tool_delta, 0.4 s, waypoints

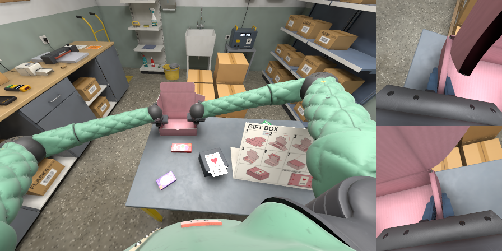R 50 641 628, 0 87 50, 100 1 -1, 15. L -182 652 617, 0 88 48, 100 0 -1, 9. Base. Head -13 47. Camera 673, 0 74 67, 100 0 0

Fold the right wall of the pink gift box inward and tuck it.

R486501523499500500494 L500500500500503501495 B500500500
